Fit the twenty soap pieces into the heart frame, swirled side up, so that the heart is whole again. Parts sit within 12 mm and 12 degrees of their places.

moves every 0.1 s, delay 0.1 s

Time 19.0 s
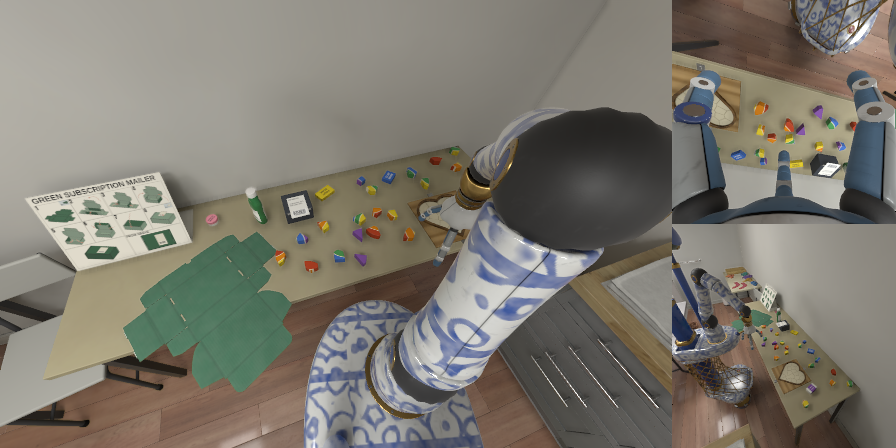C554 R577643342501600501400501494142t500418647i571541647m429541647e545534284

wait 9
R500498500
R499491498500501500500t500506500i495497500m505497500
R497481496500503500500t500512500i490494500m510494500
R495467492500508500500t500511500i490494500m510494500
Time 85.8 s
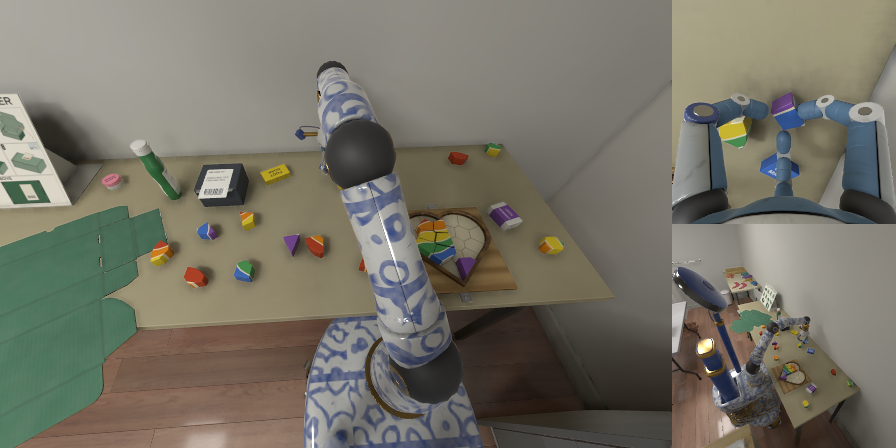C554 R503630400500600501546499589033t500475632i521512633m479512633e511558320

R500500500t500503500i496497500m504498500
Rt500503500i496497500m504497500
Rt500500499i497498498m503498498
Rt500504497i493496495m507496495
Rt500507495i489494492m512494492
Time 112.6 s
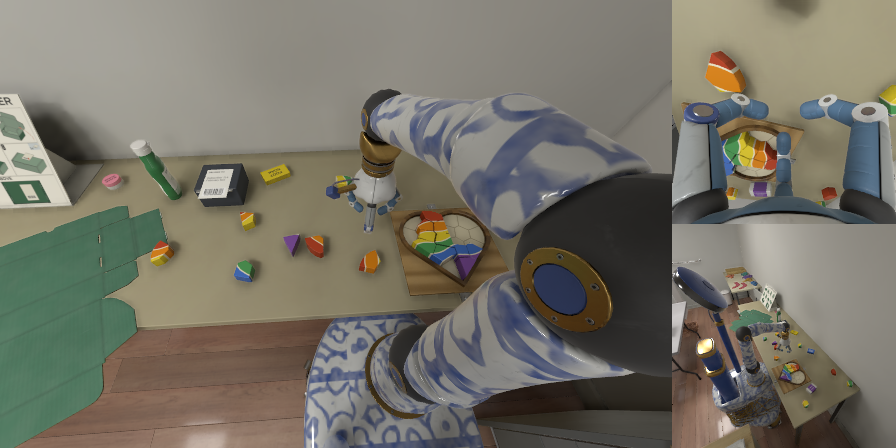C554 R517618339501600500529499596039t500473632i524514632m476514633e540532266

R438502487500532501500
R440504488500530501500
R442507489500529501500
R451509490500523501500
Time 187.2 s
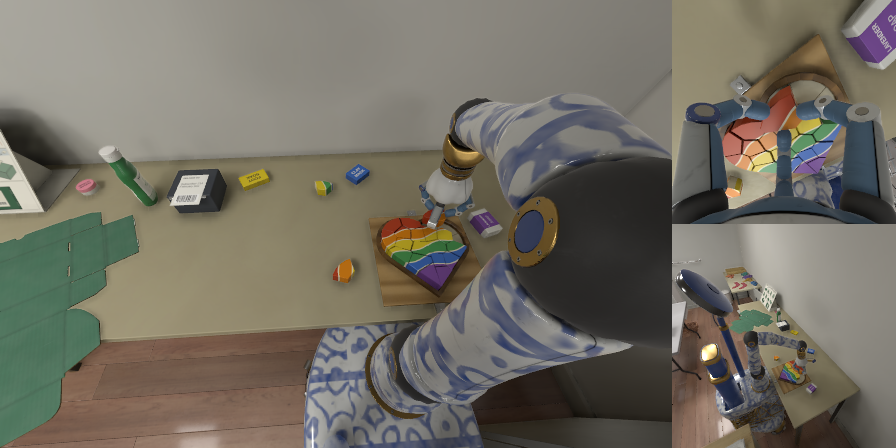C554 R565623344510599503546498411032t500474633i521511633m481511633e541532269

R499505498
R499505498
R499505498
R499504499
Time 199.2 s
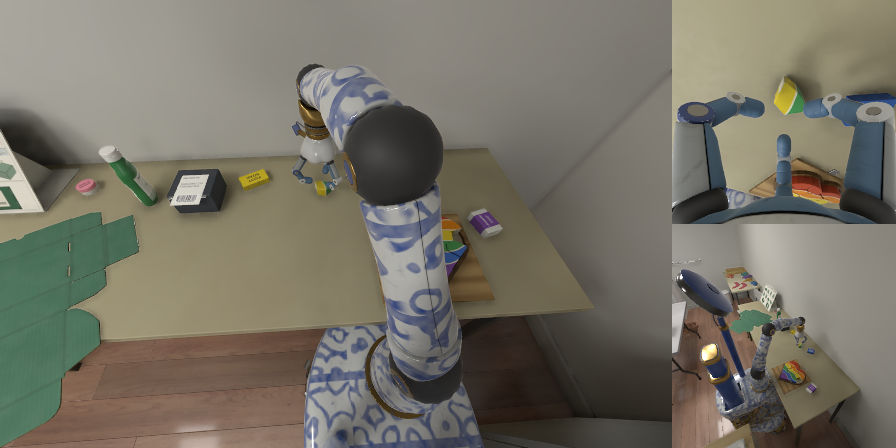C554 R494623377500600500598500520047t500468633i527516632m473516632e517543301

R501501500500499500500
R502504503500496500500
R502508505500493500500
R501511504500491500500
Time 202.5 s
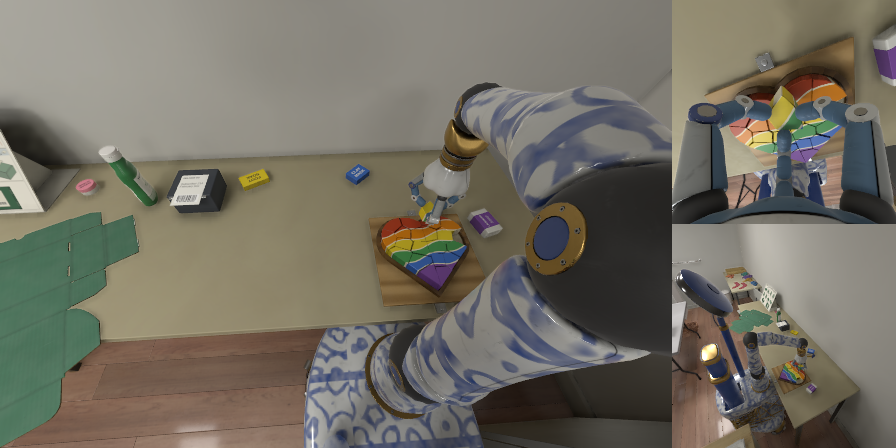C554 R566617341499600502559502419030t500476633i520511633m481511632e544533266

R542503478499518499500
R530506486499510499500
R519507492499504499500
R509505496t500508496i490494494m509494495
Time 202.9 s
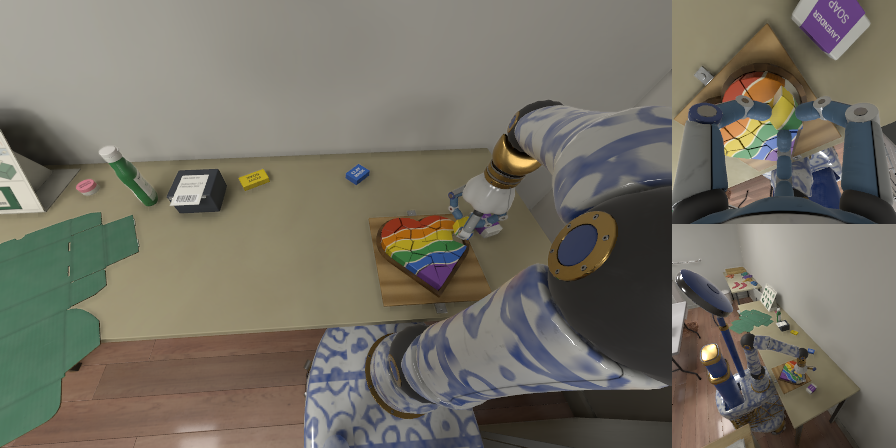C554 R579620333499600501544501410030t500476633i520511633m481511632e545533264

R502502498500500499500t500506496i492495495m507495496
R500500500
hold
hold
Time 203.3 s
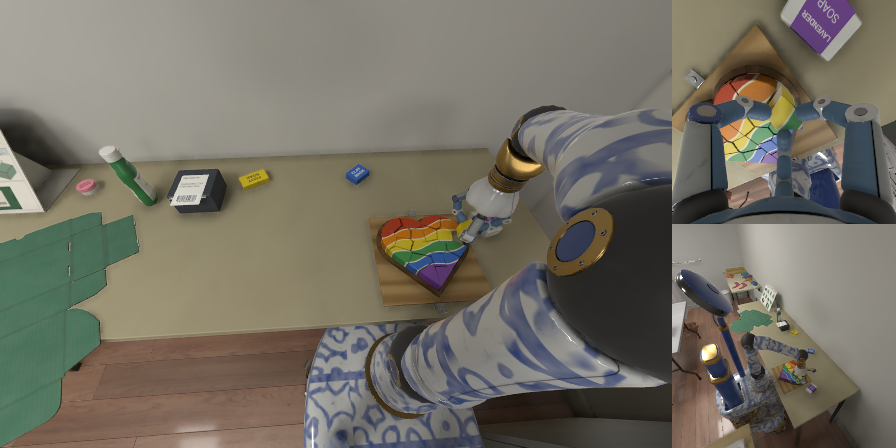C554 R580620333500600501544501410030t500476632i520511633m481511632e545533264

hold
R500500499
R499502498499500499500
R498504497
R498505498
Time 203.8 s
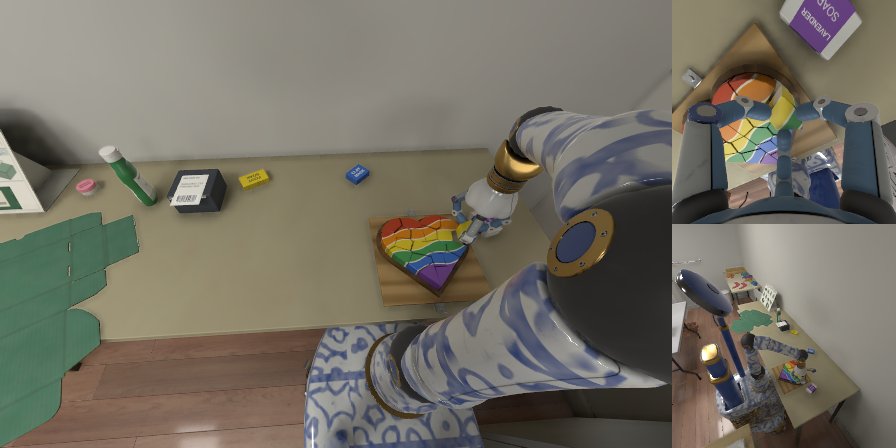C554 R580621332501600500544500410030t500476632i520511633m481511632e545533264

R499505499
R500505500
R499505500
R498505500
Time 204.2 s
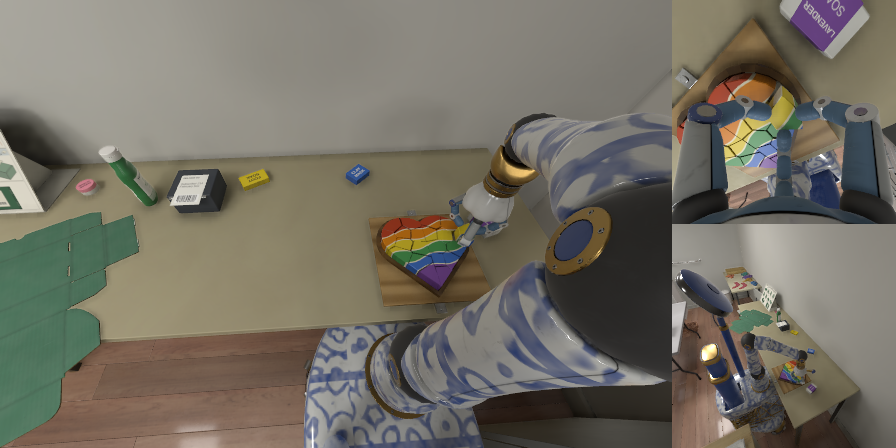C554 R579624332501600500544500410030t500476632i520511633m481511632e545533265

R497504501
R497504501
R497504500
R498505500
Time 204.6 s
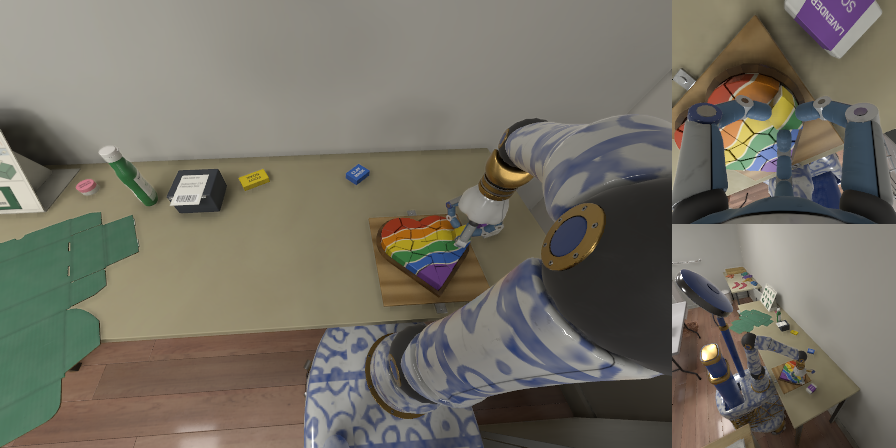C554 R578626332501600500544500410030t500476632i520511633m481511632e545533265

R499505500
R501504500
R501502500t500505497i493496496m506495496
R501501500t500502499i497498499m502498499
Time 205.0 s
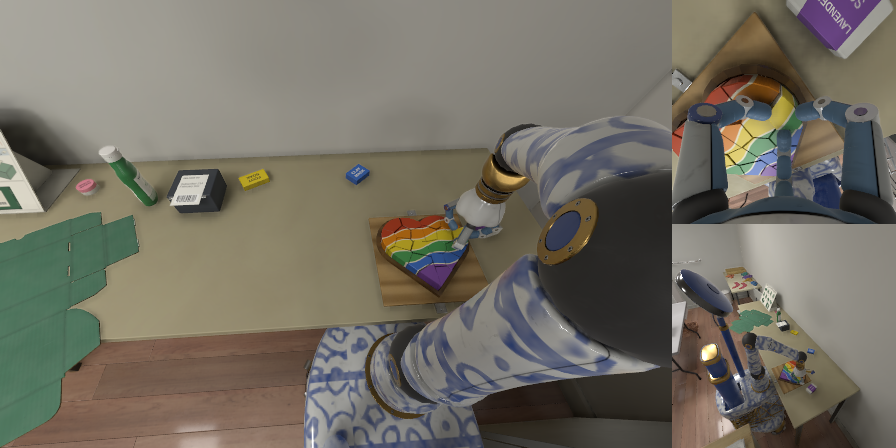C554 R578628332501600500544500410030t500476632i519511633m481511632e545533266

R500501500500500499500t500499500i501500500m499500500
Ri501501500m499501500
Rt500498500i502501500m498501500
Rt500497500i504502500m496502500
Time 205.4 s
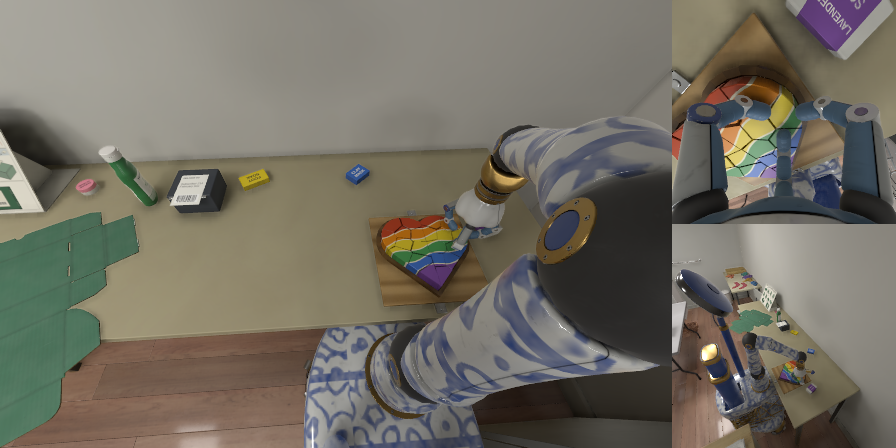C554 R578628332502600500544499410032t500475632i520512633m480512633e545533266

Rm497502500
hold
Ri501501500
R500498500t500499500i501501500m499501500
R500491500t500494502i506504502m494503502
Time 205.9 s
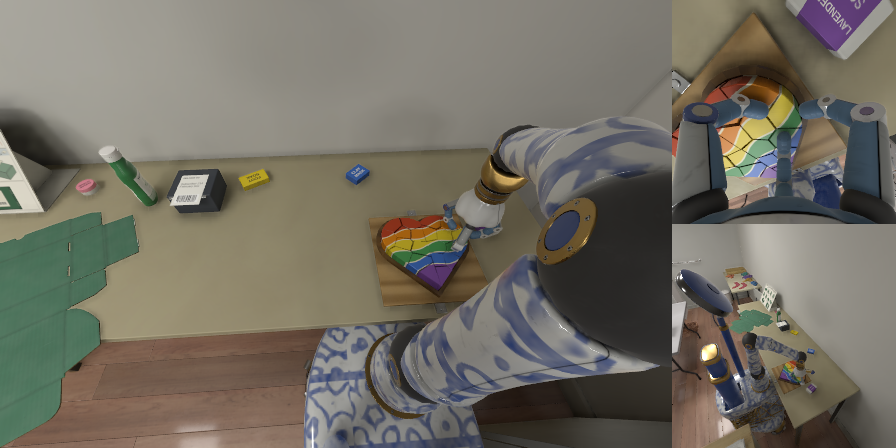C554 R578628332502600500544499410039t500473632i524513633m477514633e545533266

R500483500t500491507i510506509m489506509
R496470499t500486513i511506512m489506512
R489459498500500501500t500488511i511506511m489506511
R477457496e508502476
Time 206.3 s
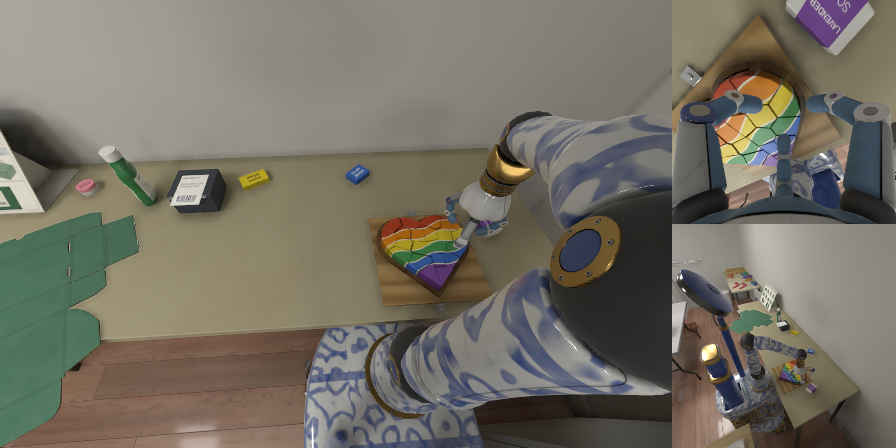C554 R577618332502600501544500410065t500460643i535520643m465520643e546533259

R467461494499500501500i503502502m497502502e508503476
R465468493499500501500
R469476494499500502500t500499500
R477483496t500499500
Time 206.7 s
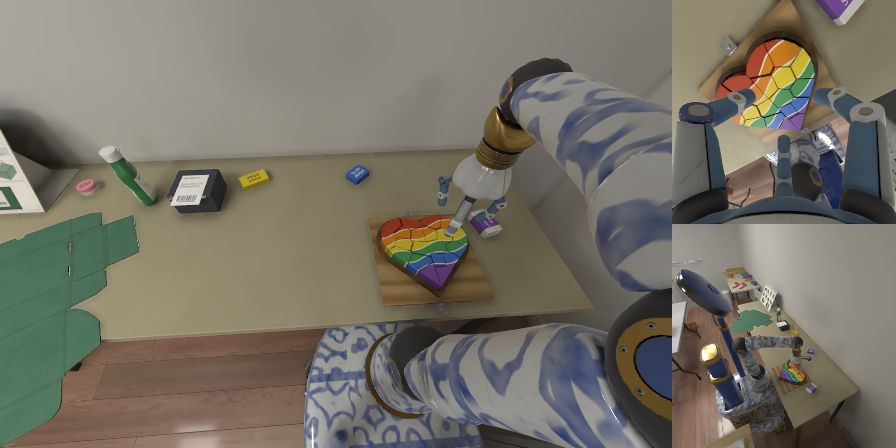C554 R564602330501600501543500410075t500455647i540523647m460523647e548534250

R484489497
R492494498
hold
hold
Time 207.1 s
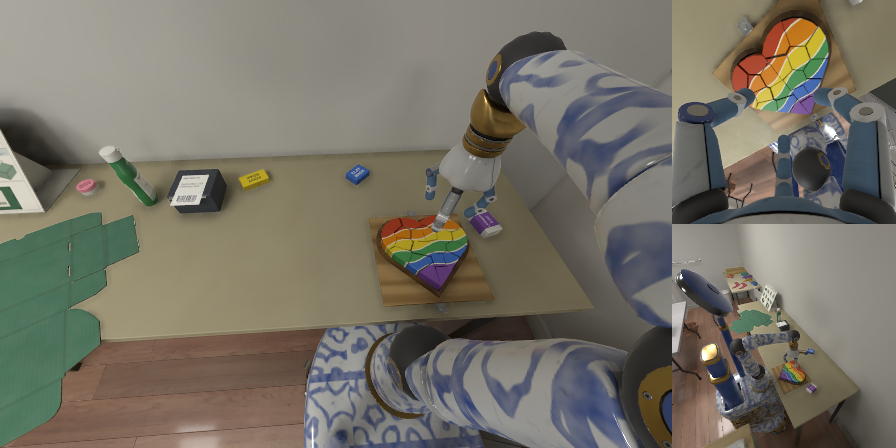C554 R558598328500600500543500410075t500455647i540523647m460523647e549535249

hold
hold
hold
hold
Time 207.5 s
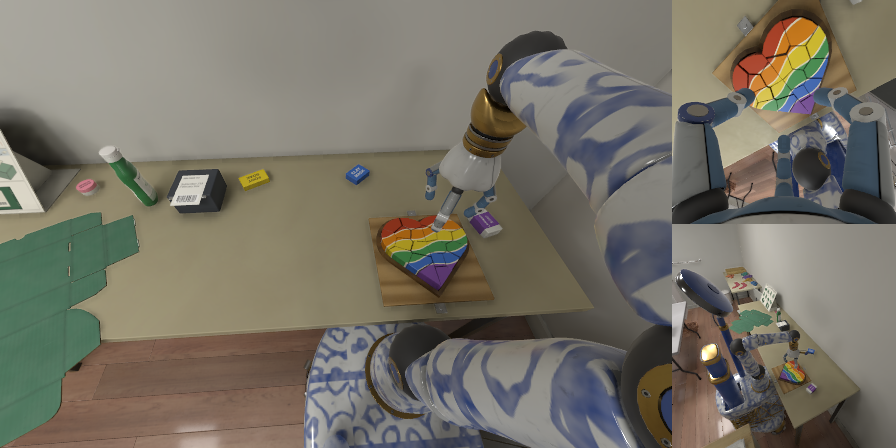C554 R558598328500600500543500410075t500455647i540523647m460523647e549535249

hold
hold
hold
hold
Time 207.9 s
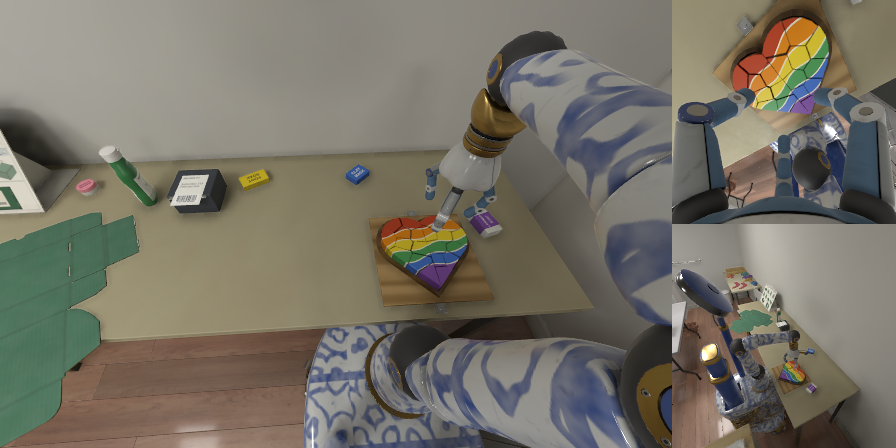C554 R558598328500600500543500410075t500455647i540523647m460523647e548535249

done
